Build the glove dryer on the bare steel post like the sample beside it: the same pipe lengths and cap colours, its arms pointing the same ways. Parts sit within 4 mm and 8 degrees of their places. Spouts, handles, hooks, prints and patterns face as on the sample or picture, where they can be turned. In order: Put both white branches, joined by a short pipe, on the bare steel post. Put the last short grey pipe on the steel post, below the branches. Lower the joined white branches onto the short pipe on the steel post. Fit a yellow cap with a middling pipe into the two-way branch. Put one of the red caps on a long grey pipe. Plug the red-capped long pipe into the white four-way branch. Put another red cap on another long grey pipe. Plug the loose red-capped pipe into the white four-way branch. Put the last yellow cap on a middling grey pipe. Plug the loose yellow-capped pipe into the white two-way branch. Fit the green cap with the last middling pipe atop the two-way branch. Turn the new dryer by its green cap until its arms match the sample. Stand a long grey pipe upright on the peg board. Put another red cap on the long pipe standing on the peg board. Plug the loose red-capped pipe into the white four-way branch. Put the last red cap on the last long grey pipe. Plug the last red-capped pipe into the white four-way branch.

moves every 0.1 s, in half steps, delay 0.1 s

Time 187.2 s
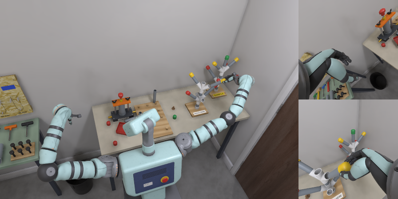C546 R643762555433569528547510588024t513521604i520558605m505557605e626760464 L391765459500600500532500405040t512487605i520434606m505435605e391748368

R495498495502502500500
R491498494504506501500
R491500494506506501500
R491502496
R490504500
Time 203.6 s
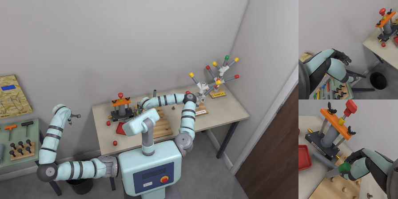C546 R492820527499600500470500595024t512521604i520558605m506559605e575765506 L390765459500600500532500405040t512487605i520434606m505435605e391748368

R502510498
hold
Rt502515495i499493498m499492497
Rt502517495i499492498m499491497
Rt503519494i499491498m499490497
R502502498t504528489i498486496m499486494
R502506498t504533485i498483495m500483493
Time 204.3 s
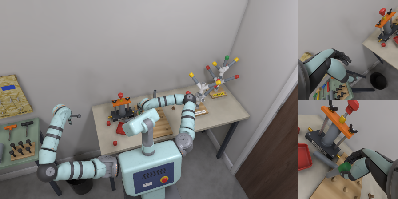C546 R492821527498600500470499595023t513522604i520558605m505558605e575766507 L390765459500600500532500405040t512487605i520434606m505435605e391748368

R502510498t504534484i498482494m500482492
R502514500t504534484m500483493
R502514500500500500500
R502516498
R502518498
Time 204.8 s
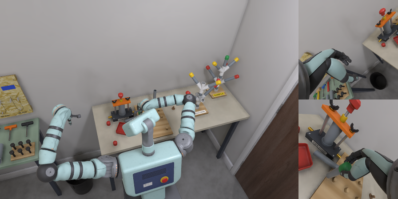C546 R492823528498600500470499595022t513523604i521557605m506558604e574767507 L390765459500600500532500405040t512487605i520434606m505435605e391748368

R504520499
R504518499
R502518498
R502520498
R504520499
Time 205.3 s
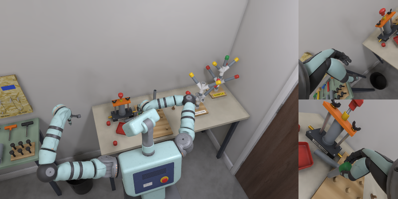C546 R492825527498600501470499595022t513523604i520557605m506558604e574769507 L390765459500600500532500405040t512487605i520434606m505435605e391748368

hold
hold
R504508499
R504498499t503530487i498486496m499486495
R504484499t502527489i498488496m499487495
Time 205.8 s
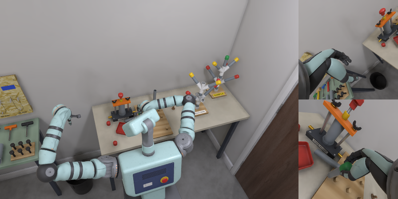C546 R492826527498600501470499595022t514523604i520556605m506558604e574769508 L390766459500600500532500405040t512487605i520434606m505435605e390748369

R506466499t502525491i498489497m499488496
R516446501t501521493i498491498m500490497
R529436506t501516496i498494499m500492498
R550432516t501515496m500493498
R566428525i499493498m500492497
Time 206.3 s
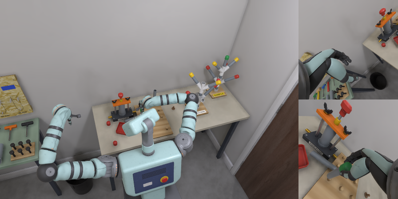C546 R496814529498600500470499595023t514522604i520557605m505559605e578764505 L390765459500600500532500405040t512487605i520434606m505435605e391748368

R576426527t501518495i499492498m500491497
R578426528t501520493i499491497m500490496
R578426528
R578426526
R578428526
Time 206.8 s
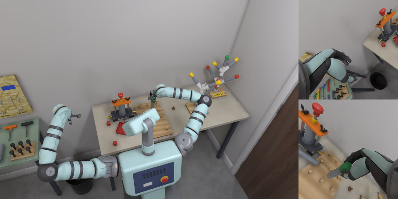C546 R517795537498600500470499595023t513522604i520557605m506559605e596758496 L390765459500600500532500405040t512487605i520434606m505435605e391748368

R578430528500502498500
R578428528500512498500
R578430528500522500500
R580434528500528500500
R584438529500530500500
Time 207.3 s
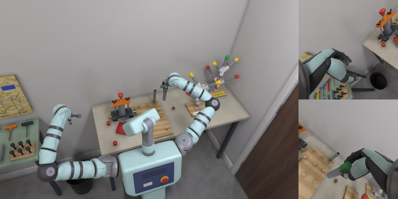C546 R539776545498600500481499598023t513523604i520557605m506559605e606754487 L390765459500600500532500405040t512487605i520434606m505435605e391748368

R586440529500532498500
R590444528500534498500
R592452528500532498500
R594456529500532498500
R596462531500534498500
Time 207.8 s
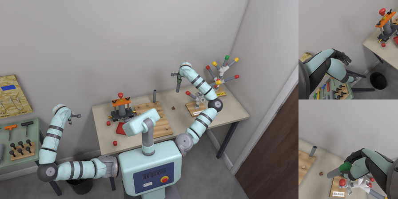C546 R563761553498600500510500600023t513523604i520557605m506559605e609751483 L390765459500600500532500405040t512487605i520434606m505435605e391748368

R598466530502534498500
R600468530502532498500
R600470530500532498500e487490506
R600472530500532498500e482488509
R596474529503532496500e477488514
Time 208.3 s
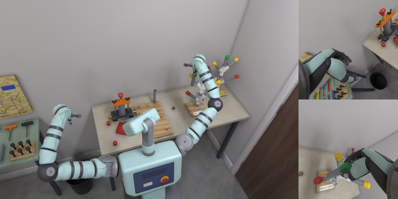C546 R590753561498600500539501592023t513523604i520557605m506559605e609750483 L390765459500600500532500405040t512487605i520434606m505435605e391748368

R588478528503530496500
R575482523503526496500
R550494514503518496500
R527504507501512496500
R514504503500506498500t501516495i499493498m499491497
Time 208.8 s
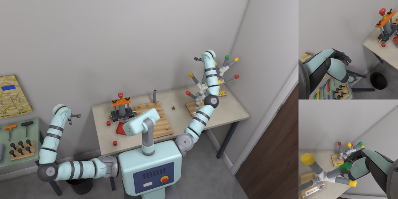C546 R610750568499600501558500581023t513523604i520557605m506559605e603747486 L390765459500600500532500405040t512487605i520434606m505435605e391748368

R506502501t500513497i499494499m499492498
hold
hold
Rm500493497
hold
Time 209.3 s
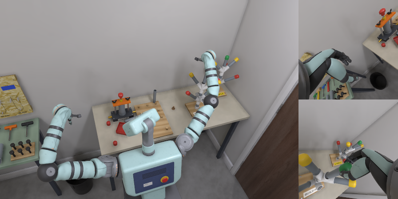C546 R611751568500600501560499580023t513522605i520557605m505559605e602748487 L390765459500600500532500405040t512487605i520434606m505435605e391748368

hold
hold
R499496496
R497496495
hold
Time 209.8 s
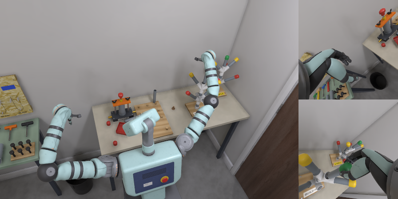C546 R611751568500600501560499580023t513522605i520557605m505559605e602748487 L390765459500600500532500405040t512487605i520434606m505435605e391748368

hold
hold
R497500495502500500500
R493504495504500501500
R495504495504500501500
R499504496504500501500
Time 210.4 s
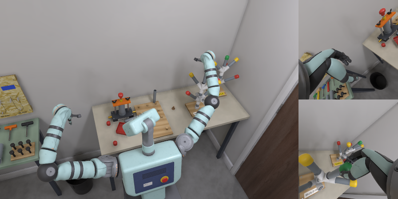C546 R610751568499600503560498580023t513522605i520557605m505559605e604748486 L390765459500600500532500405040t512487605i520434606m505435605e391748368

R498506498
R500508498
R501510496
R501510496
hold
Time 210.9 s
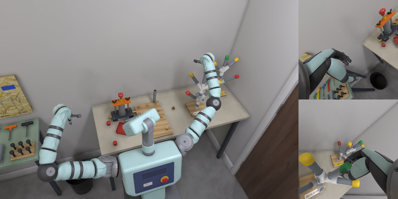C546 R610754568499600504560497580023t513522605i520557605m505559605e607750484 L390765459500600500532500405040t512487605i520434606m505435605e391748368

Rt501515496
Rt501517495m500492498
Rt501519494i499492498m500491497
R500502498t502524491i499490497m500488496
R500504498t503533485i498484495m500483494
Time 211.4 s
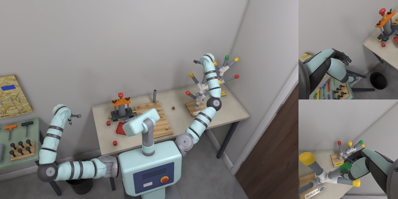C546 R610755568499600504560497580023t513522604i520557605m505559605e607750484 L390765459500600500532500405040t512487605i520434606m505435605e391748368

R502506498498500502500t504534484m500482493
R504510501t504535483i498483494m499481492
R504514501m499481492
R502514500
R504516501498500502500
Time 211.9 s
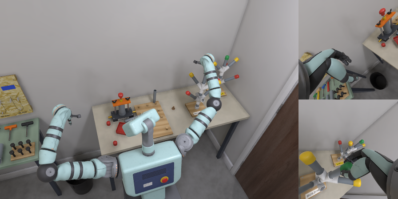C546 R610756568499600504560498580020t513524604i521556605m504559605e607751484 L390765459500600500532500405040t512487605i520434606m505435605e391748368

R504518501
R504518501
R504516501t503532484m500479491
hold
hold
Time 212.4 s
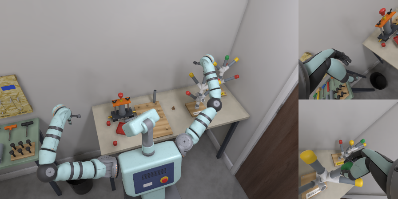C546 R609758568498600503560498580019t514525604i521554604m504560605e608752484 L390765459500600500532500405040t512487605i520434606m505435605e390748369

hold
R504502501
R504496499t501524491i498490497m501486495
Rt500508498i499497499m500495499
Rt500499500i500501500m500501500
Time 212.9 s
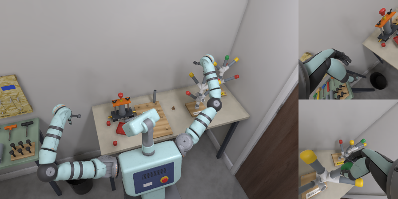C546 R610758568498600503560499580020t514525604i521554604m504560605e608752484 L390765459500600500532500405040t512487605i520434606m505435605e391748368

Ri500501500
Rt500499500i500502500m500502500
Rt500499500i500502500m500502500
Rt500494500i500506500m500506500
Rt500489500i499509501m501508500
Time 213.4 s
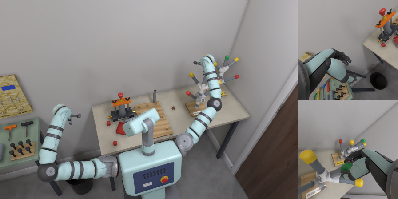C546 R610758568498600503560499580026t513521604i521558605m504563605e608752484 L390765459500600500532500405040t512487605i520434606m505435605e391748368

Rt499491500i499507501m501505500
Rt499495500m501501500
Rm501497500
hold
hold
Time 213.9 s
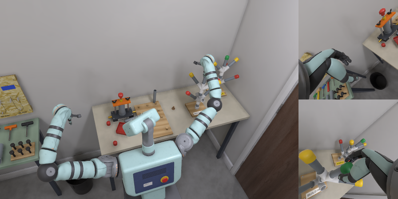C546 R610758568498600503560499580041t513513604i520565606m505567605e608752484 L390765459500600500532500405040t512487605i520434606m505435605e391748368

R503494496498500500500
R503492496494500499500
R503490496
R501488496498500498500t500503500i500497500m500497500
R501488496t500504500m500499500
